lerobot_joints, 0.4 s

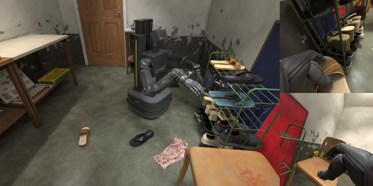R joints 57 37 -11 89 15 -67 45, 687 -403 676, 70 3 -72, 62 -53 58, 42, tips 12 12 104, 18 67 106, 3 67 105, -11 67 102, -23 69 92. L joints 12 65 -20 123 54 -63 52, 460 265 370, -5 -32 -95, -99 -8 8, 30, tips 13 -19 103, 17 -65 105, 3 -58 104, -10 -59 101, -23 -69 91. Torso joints 185. Base. Camera 923 -1236 1166, -56 64 -53, 75 66 1
{"right_j1.pos": 57.2, "right_j2.pos": 37.5, "right_j3.pos": -11.2, "right_j4.pos": 89.4, "right_j5.pos": 15.5, "right_j6.pos": -67.4, "right_j7.pos": 44.7, "right_grip.pos": 52, "right_thumb_x.pos": 12.3, "right_thumb_y.pos": 11.9, "right_thumb_z.pos": 104.4, "right_index_x.pos": 17.8, "right_index_y.pos": 66.5, "right_index_z.pos": 105.5, "right_middle_x.pos": 3.3, "right_middle_y.pos": 66.8, "right_middle_z.pos": 105.4, "right_ring_x.pos": -10.7, "right_ring_y.pos": 66.9, "right_ring_z.pos": 102.4, "right_little_x.pos": -23.3, "right_little_y.pos": 68.6, "right_little_z.pos": 91.7, "left_j1.pos": 12.1, "left_j2.pos": 65.3, "left_j3.pos": -20.3, "left_j4.pos": 123.0, "left_j5.pos": 53.9, "left_j6.pos": -62.6, "left_j7.pos": 52.1, "left_grip.pos": 37, "left_thumb_x.pos": 13.4, "left_thumb_y.pos": -18.8, "left_thumb_z.pos": 103.5, "left_index_x.pos": 17.4, "left_index_y.pos": -64.9, "left_index_z.pos": 105.0, "left_middle_x.pos": 3.5, "left_middle_y.pos": -58.3, "left_middle_z.pos": 104.1, "left_ring_x.pos": -10.0, "left_ring_y.pos": -59.4, "left_ring_z.pos": 101.5, "left_little_x.pos": -23.0, "left_little_y.pos": -69.2, "left_little_z.pos": 91.1, "t1.pos": 184.9, "forward.pos": 0.0, "left.pos": 0.0, "turn_left.pos": 0.0}

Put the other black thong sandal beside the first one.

{"right_j1.pos": 36.5, "right_j2.pos": 43.4, "right_j3.pos": -7.1, "right_j4.pos": 100.9, "right_j5.pos": 13.8, "right_j6.pos": -63.5, "right_j7.pos": 45.4, "right_grip.pos": 52, "right_thumb_x.pos": 12.5, "right_thumb_y.pos": 12.0, "right_thumb_z.pos": 105.2, "right_index_x.pos": 17.7, "right_index_y.pos": 66.3, "right_index_z.pos": 105.7, "right_middle_x.pos": 3.3, "right_middle_y.pos": 66.9, "right_middle_z.pos": 105.4, "right_ring_x.pos": -10.6, "right_ring_y.pos": 67.1, "right_ring_z.pos": 102.4, "right_little_x.pos": -23.0, "right_little_y.pos": 69.2, "right_little_z.pos": 92.1, "left_j1.pos": 12.3, "left_j2.pos": 65.3, "left_j3.pos": -20.4, "left_j4.pos": 123.0, "left_j5.pos": 54.0, "left_j6.pos": -62.9, "left_j7.pos": 52.1, "left_grip.pos": 19, "left_thumb_x.pos": 12.9, "left_thumb_y.pos": -25.7, "left_thumb_z.pos": 102.5, "left_index_x.pos": 17.5, "left_index_y.pos": -59.7, "left_index_z.pos": 104.6, "left_middle_x.pos": 3.4, "left_middle_y.pos": -58.1, "left_middle_z.pos": 104.0, "left_ring_x.pos": -10.4, "left_ring_y.pos": -56.2, "left_ring_z.pos": 100.8, "left_little_x.pos": -22.5, "left_little_y.pos": -67.8, "left_little_z.pos": 91.6, "t1.pos": 185.0, "forward.pos": 0.1, "left.pos": 0.3, "turn_left.pos": 0.0}
